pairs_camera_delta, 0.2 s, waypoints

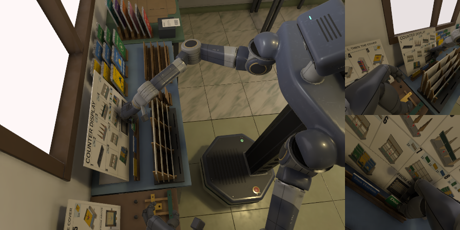R -197 34 1028, 6 49 87, -99 15 -1, 0, tips 16 41 124, 17 54 125, 6 44 70, -10 40 62, -20 38 56. L -29 312 684, 8 -8 99, 97 25 -6, 57, tips 15 -11 124, 24 -82 125, 6 -83 125, -10 -40 66, -22 -39 60. Base. Camera 1750, -1 -49 -87

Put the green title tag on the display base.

R: position x=-3 y=-23 z=-40 thumb thumb_x=+1 thumb_y=+10 thumb_z=-3 index index_x=+2 index_y=-11 index_z=-4 middle middle_x=+0 middle_y=+0 middle_z=+0 ring ring_x=+0 ring_y=+0 ring_z=+0 little little_x=+0 little_y=+0 little_z=+0 | L: position x=+0 y=+0 z=+0 grip=+1 thumb thumb_x=+0 thumb_y=+0 thumb_z=+0 middle middle_x=+0 middle_y=+0 middle_z=+0 little little_x=+0 little_y=+0 little_z=+0 | base forward=+0 left=+0 turn_left=+0.0
